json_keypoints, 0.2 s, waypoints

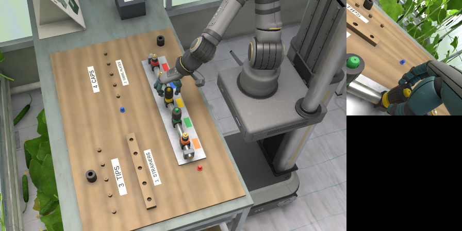R 393 -9 96, -1 0 -100, 96 -29 -1, 36, tips 13 15 105, 20 64 105, 5 63 105. Base. Camera 626 767 1135, -17 -54 -82, -95 30 0
{"arm": {"points": [394.6, -9.3, 215.9, 366.5, -0.8, 96.3, 419.7, -16.9, 95.6], "thumb": [13.0, 15.1, 104.8], "index": [19.5, 63.6, 105.5], "middle": [5.1, 63.0, 104.9]}, "base": [0.0, 0.0, 0.000]}

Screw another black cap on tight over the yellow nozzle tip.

{"arm": {"points": [393.4, -10.0, 216.8, 373.2, -29.4, 96.8, 414.1, 9.0, 96.8], "thumb": [13.2, 14.8, 104.8], "index": [19.5, 64.3, 105.4]}, "base": [-0.1, 0.3, 0.000]}
